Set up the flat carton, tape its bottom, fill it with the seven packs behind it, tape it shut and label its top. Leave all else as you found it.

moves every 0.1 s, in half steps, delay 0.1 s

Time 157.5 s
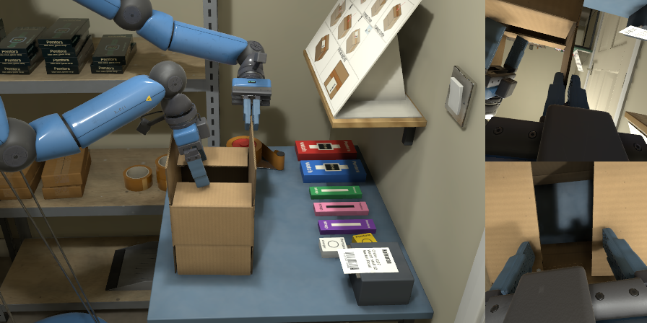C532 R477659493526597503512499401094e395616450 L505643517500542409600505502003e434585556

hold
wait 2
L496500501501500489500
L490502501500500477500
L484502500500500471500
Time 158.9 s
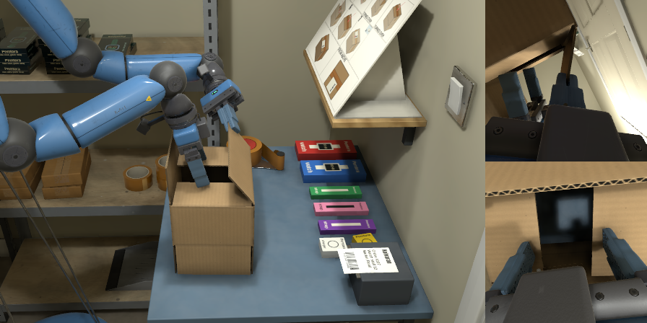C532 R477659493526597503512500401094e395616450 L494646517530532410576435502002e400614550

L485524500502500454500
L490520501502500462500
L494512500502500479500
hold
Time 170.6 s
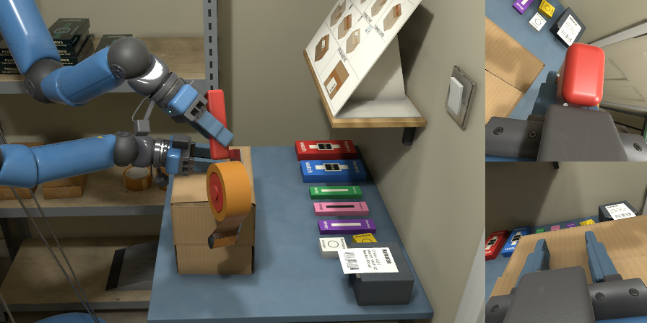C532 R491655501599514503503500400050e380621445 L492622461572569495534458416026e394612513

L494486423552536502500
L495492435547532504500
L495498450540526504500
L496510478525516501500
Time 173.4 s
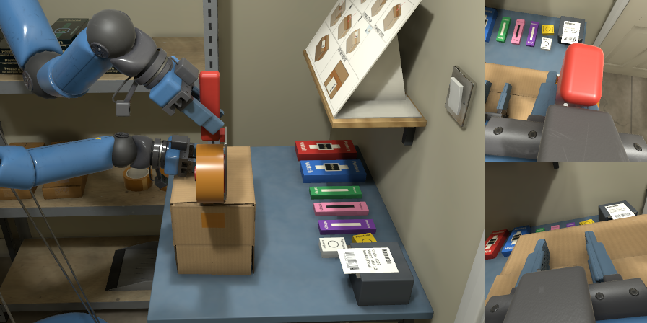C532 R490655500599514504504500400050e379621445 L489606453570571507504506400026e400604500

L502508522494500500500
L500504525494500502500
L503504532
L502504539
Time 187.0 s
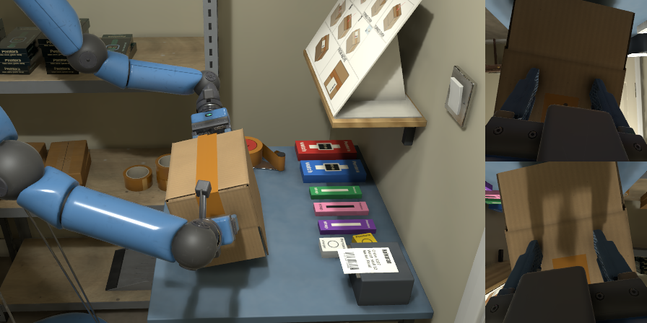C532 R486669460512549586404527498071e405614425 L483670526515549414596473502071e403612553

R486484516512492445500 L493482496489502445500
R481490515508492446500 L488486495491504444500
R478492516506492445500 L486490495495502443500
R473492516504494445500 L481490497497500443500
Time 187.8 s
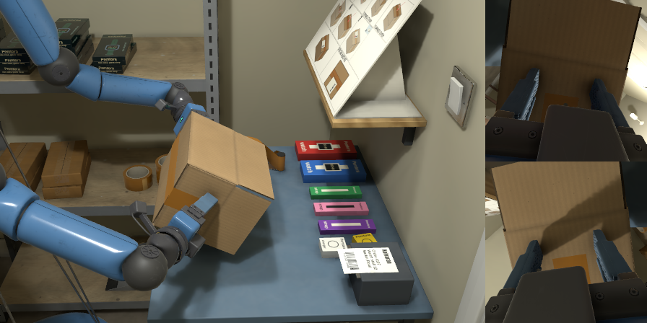C532 R479663463536518592457590500071e387620428 L476664527541519411543410500071e385619551

R462492514499498444500 L466488497499500444500
R461496515499498444500 L466492497499500444500
R462502514500496446500 L465496495499502444500
R463506516497484445500 L465502493502516446500
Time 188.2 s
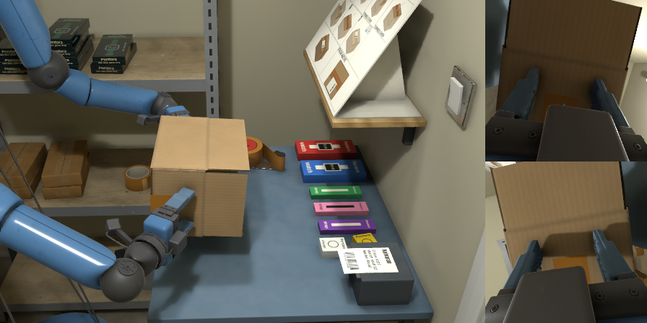C532 R471661464540500592498600501071e380622429 L469662528546502411502400499071e380620550

R465510518493470444500 L467504492506528445500
R472512520487462445500 L473506491510536445500
R478512518481462447500 L478508489516540450500
R484512517480466456500 L483508490517536456500
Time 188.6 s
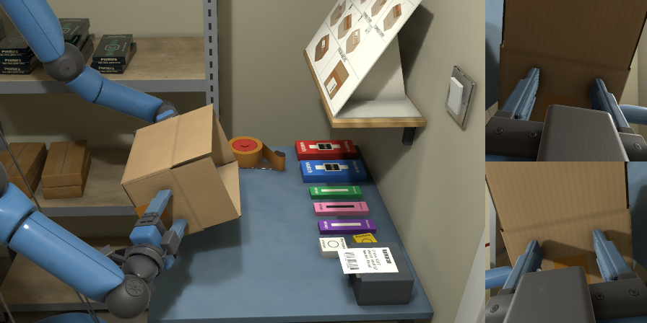C532 R463662465520489597539592503071e392619426 L461663529528491404461408497071e391616556

R488512516481472462500 L487508489517528462500
R492514515480478464500 L490508492518524466500
R495516512480480466500 L492512494518524468500
R501518510480480466500 L499514496520522468500
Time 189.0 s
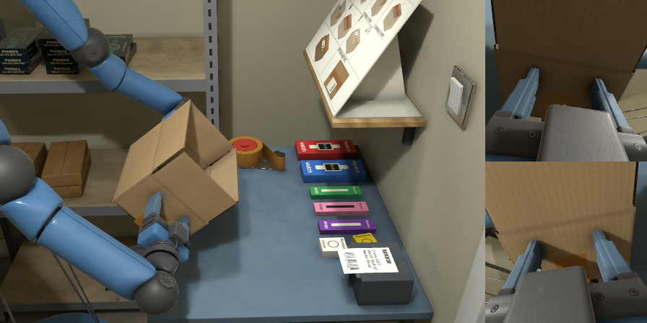C532 R461664467496499600565576503071e403615424 L459665529505501400435424496070e405609562

R509520510478482465500 L505516496522520467500
R513522509476484465500 L510518497522520467500
R517522510474486466500 L514518496524518467500
R521528509474488466500 L516524498525516468500
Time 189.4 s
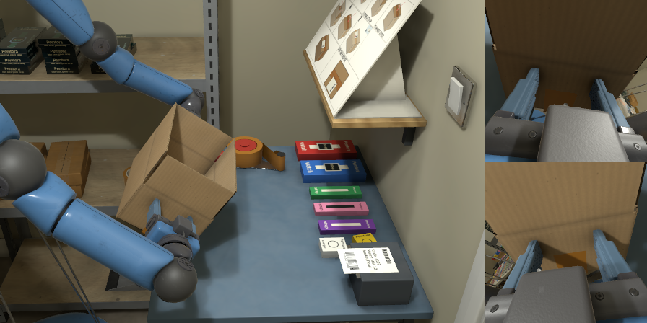C532 R462668467483516597582557504071e408613424 L461669530493518402418443496070e410606563

R523532510474488466500 L520532497527516468500
R530536511474490464500 L526534497527514468500
R536538511472492464500 L532534497527512468500
R542538509472496464500 L536536496528510467500
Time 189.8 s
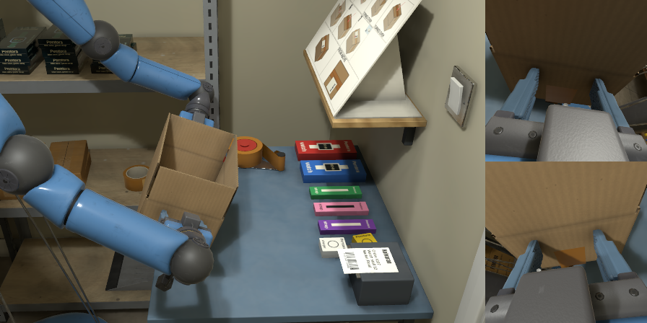C532 R468674467481538590594534505071e411611426 L466675532490539409406466495070e411605561

R546538508474496464500 L540538495528508467500
R548542508474498466500 L542542495528506467500
R546542508475500468500 L542542495527504468500
R529532509484502479500 L527532491515504479500
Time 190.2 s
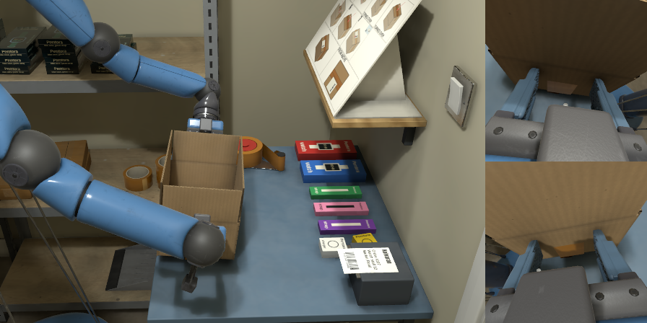C532 R477683467490559580599509505071e413610428 L475683533499560420401491495070e412606558

R511520509 L508520490
R503512510499502498500 L497512490
R501508510 L495512489500502500500
hold
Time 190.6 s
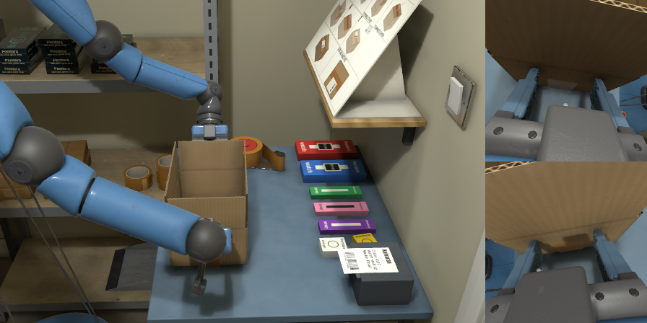C532 R481688467496566575600500505071e414609429 L479687534504565424400500495070e414604558

hold
R501504502 L495506497
R500500494 L493502506
R501488481 L496490518
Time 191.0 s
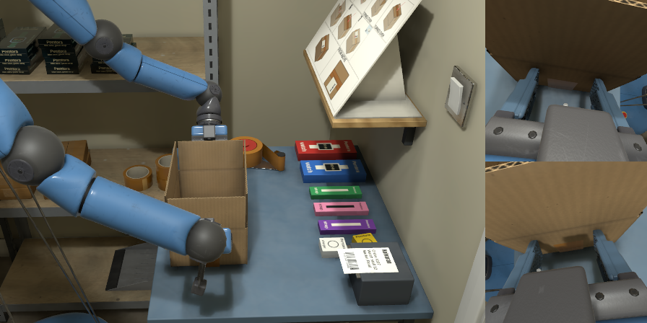C532 R481688467496566575600500505070e415609429 L479688534504565424400501495070e414604558

R498476471500504500500 L500474529
R492470471499512502500 L491468527503490503500
R487468475495520504500 L481468522505480505500
R482464478493528504500 L474466519506474507500
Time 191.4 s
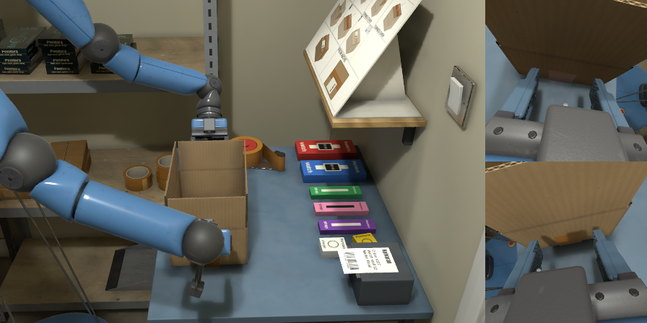C532 R481684462499566575600501501070e409612427 L478684539505566425400499493070e409608558

R476460480491534506500 L471460516506468507500
R473458478489538507500 L467458515508462508500
R468452475489544507500 L461452515511456509500
R464446475488548508500 L456446512513450509500
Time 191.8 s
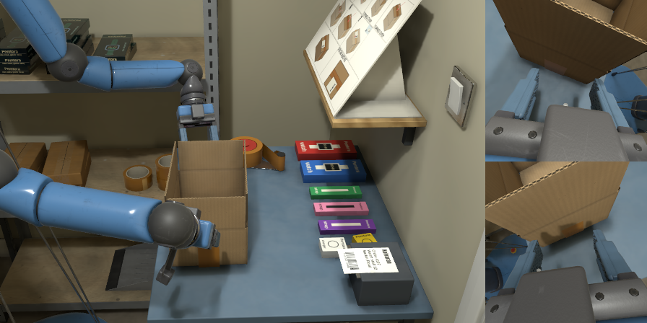C532 R476675457514572568597505476070e390620429 L472676543518571432405495469070e389618552

R462444473488550509500 L454442506513448509500
R460444474488552509500 L454442500513446509500
R460446474488552508500 L457444495513446509500
R462446473488552508500 L461446492513448509500
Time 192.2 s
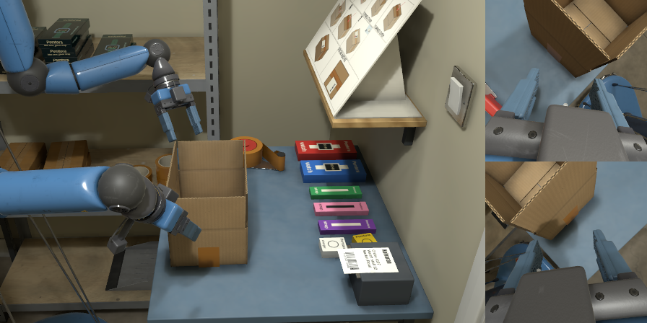C532 R468663451532579552580506441070e370623432 L462663544536579451425494434070e367623543

R462448473488550508500 L463450487510450508500
R465454476487546506500 L467454486510452506500
R468460480491540505500 L472460487510458506500
R472468483493532504500 L477468490507466504500
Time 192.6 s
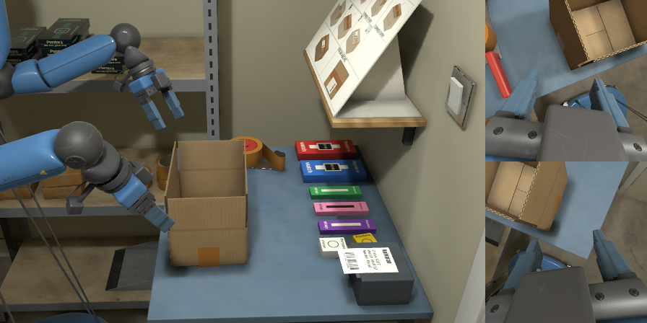C532 R459652445544585529552502415070e356622434 L454652542546585475456498410070e351622538

R487482491 L488482495502482501500
R498496499498504501500
hold
hold
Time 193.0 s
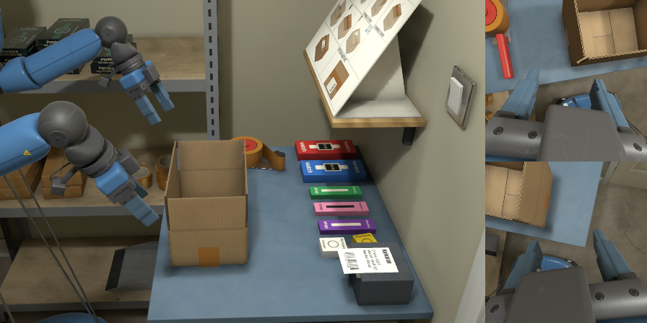C532 R455647443546587519539500408070e352621433 L450647541548587485471500404070e347621538

hold
hold
L498498499
hold
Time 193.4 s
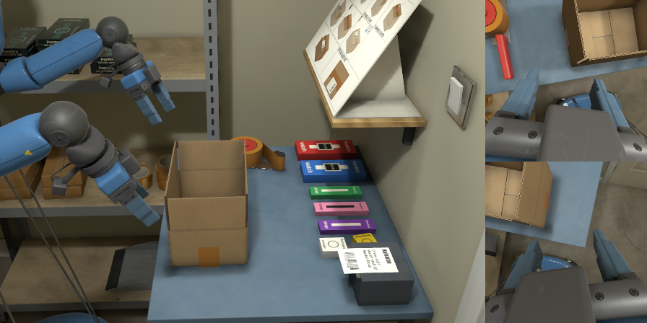C532 R455647443546587519539500408070e352621433 L451648541548587485470500404070e347622538

hold
hold
B501501500
B505503500
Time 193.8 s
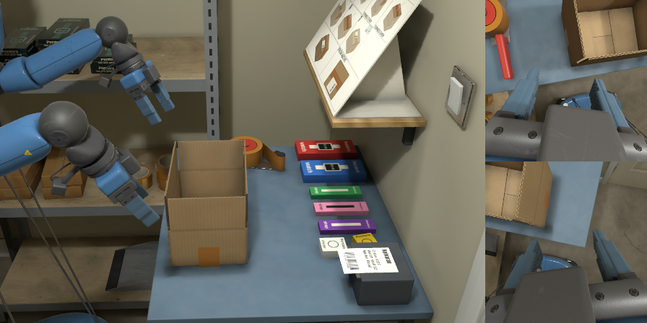C532 R455647443546587519539500408070e352621433 L450647541548587485470500404070e347621538

B510504500
L502500501 B516506500
B521508500
B526510499
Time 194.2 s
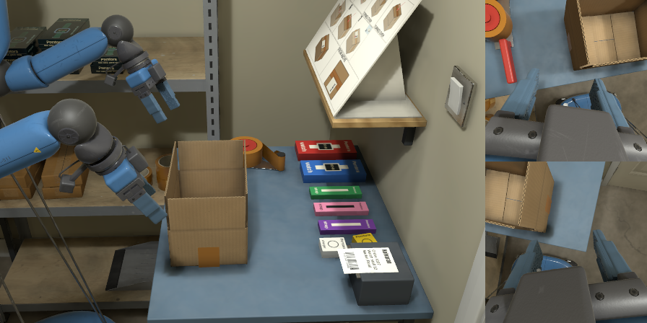C532 R460647445546586519539500408070e356621435 L455647543548586485470500404070e351621540

B530511499
B533512499
B536513499
B538515499
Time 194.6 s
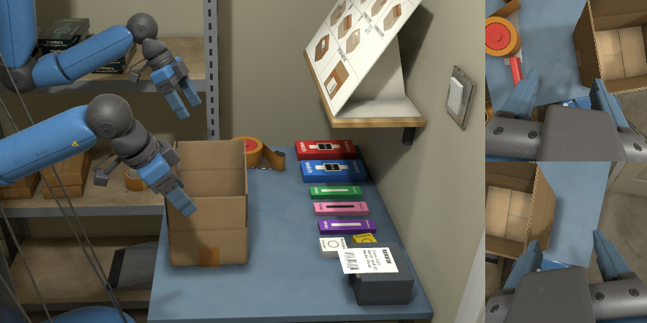C532 R474647451546587519539500408070e369621440 L469647548548587485470500405070e364621546

R502500499 B540515499
B541515499
B541515499
B540515499
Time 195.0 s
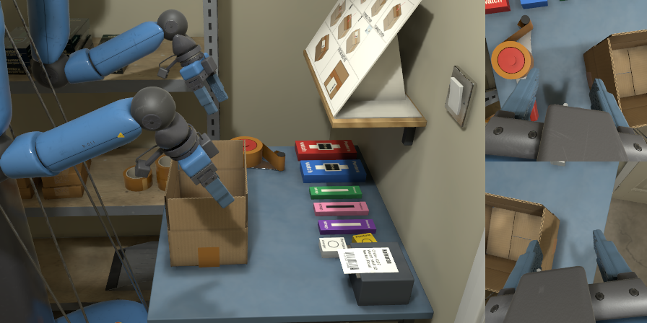C532 R491647458546587519538500408070e386622448 L487647556548587485470500405070e382621553

B539515499
B537514499
B534513499
B531512499
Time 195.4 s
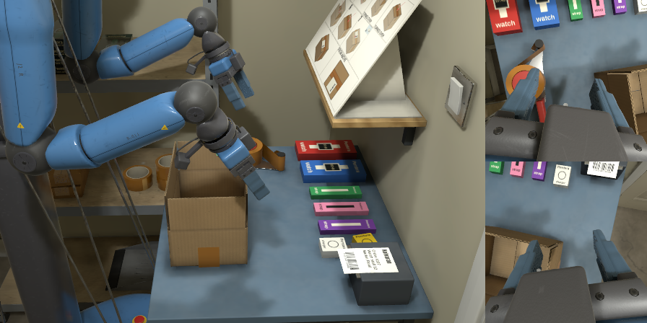C532 R508647465546587519538500408070e403622455 L504647562547587485469500405070e399621560

B527510499
B523508499
B518507499
B513505500
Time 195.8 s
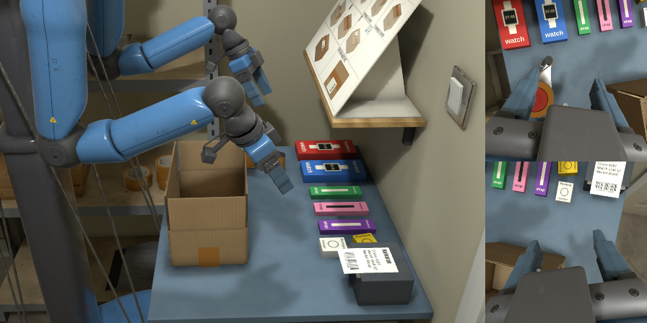C532 R520647469546587519538500407070e415622460 L516648567547587484469500405070e411621565

B507503500
hold
hold
hold
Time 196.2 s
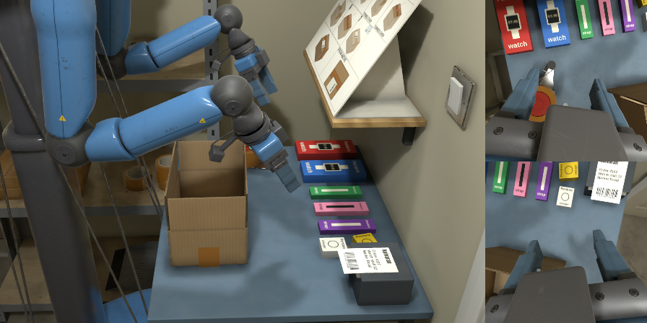C532 R522647471546587519538500407070e419622462 L518647568547587484469500405070e415621567

hold
hold
hold
hold
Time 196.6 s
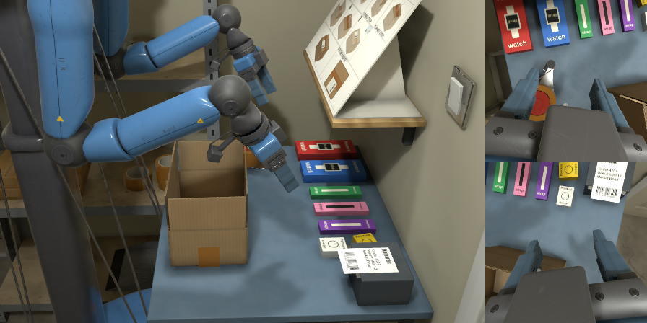C532 R522647470546587519538500407070e418622462 L518647568547587485469500405070e415621567

hold
hold
R498502499 L498500499
R500512500e500512500 L500512500e500512500
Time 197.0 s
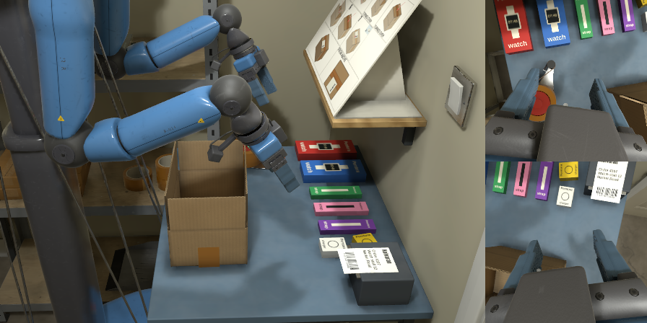C532 R522647470546587519538500407070e418622462 L518647568547587484469500405070e415621567

R500528500e500530500 L500530500e500530500
R502542499e500542500 L502544499e500542500
R502548499e498542501 L502548499e498542501
R500548500e498540501 L500546500e498540499
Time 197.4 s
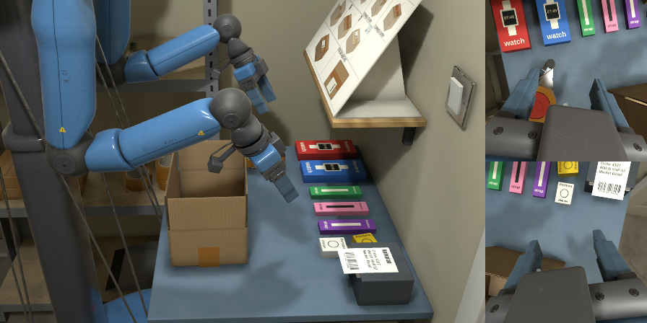C532 R522655470546587519538500407070e418627462 L518655568547587484469500405070e414627567

R498540501e500540500 L498540501e500540500
R498526501e504540499 L498526501e504540501
hold
hold
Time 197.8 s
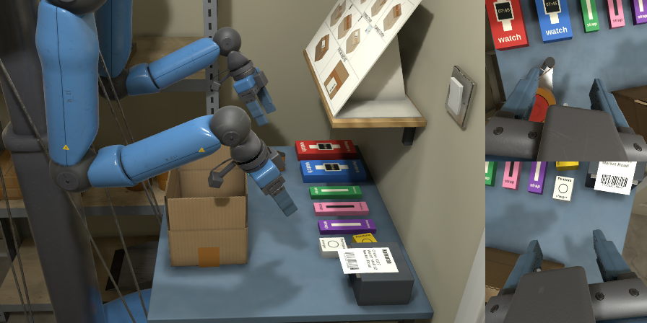C532 R521662470546587519538500407070e418636462 L518662568547587484469500405070e414636567

hold
L500502500
hold
R500500500 L510508499500498500524
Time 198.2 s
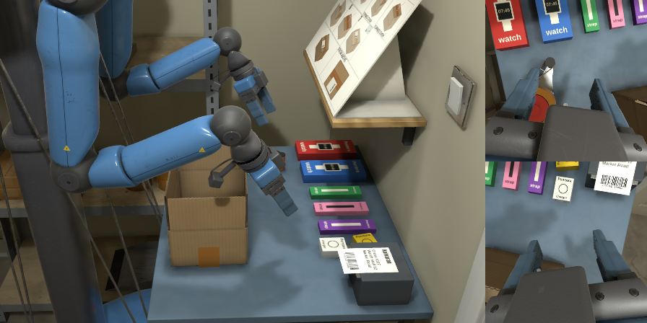C532 R522662470546587519538500407070e418636462 L518662568547587484469500405070e415636567

L540530495502496501500
L575554492505492503500
L597572490505488503500
L609580489507486502500
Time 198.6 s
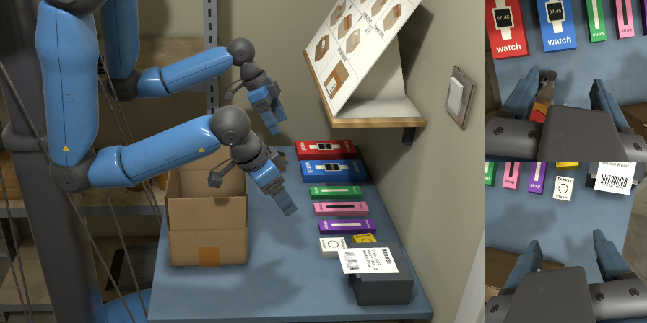C532 R521662470546587519538500407070e418636462 L529671567547588489474502404076e422637569

L610580487507486502500
L604576486507486502500
L592568489507488502500
L572552491504492501500
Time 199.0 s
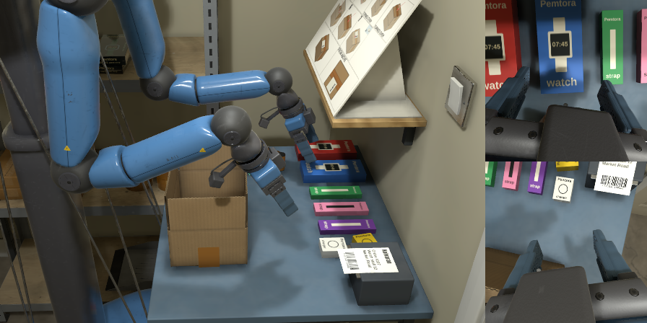C532 R522662470546587519538500407070e418636462 L553689564545589498484506402094e443637569

L538526496502496499500
hold
hold
hold
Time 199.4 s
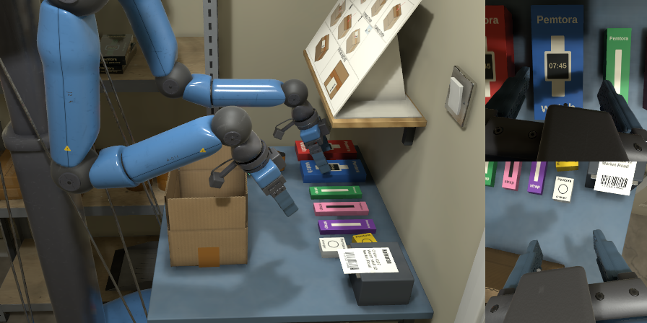C532 R522662470546587519538500407070e418636462 L560694563545589501486508401094e454634568

hold
hold
L504502499
L504502499
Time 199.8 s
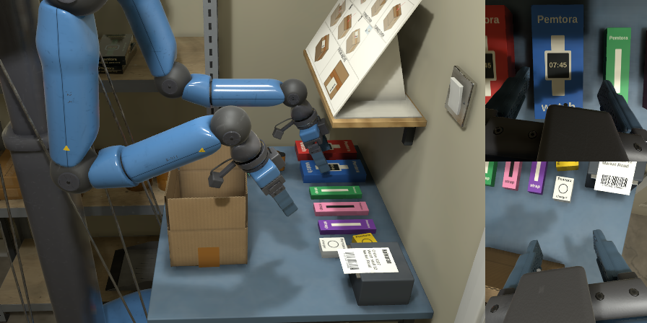C532 R522662470546587519538500407070e418636462 L560694563545589501486508401094e454634568

hold
hold
L515516508496490509500
L533536516493480521500
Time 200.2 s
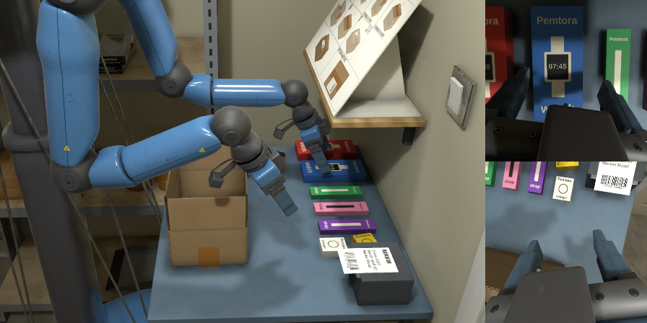C532 R522662470546587519538500407070e418636462 L561694563544590501487507401094e454634568

L542544516492476525500
L539544512492478525500
L527534507495488518500
L513520503497496511500
